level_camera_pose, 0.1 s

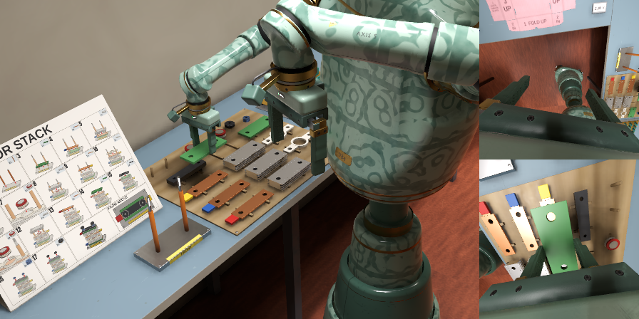R -175 941 1551, 0 100 1, -75 0 66, 55. L 51 541 860, 0 100 0, -48 0 88, 110. Base. Camera 1068, -4 54 84, 100 8 0
R456735638500600501425500566055 L513635465500600500452500588110 B500500500

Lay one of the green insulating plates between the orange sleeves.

R452728624500600500425500566045
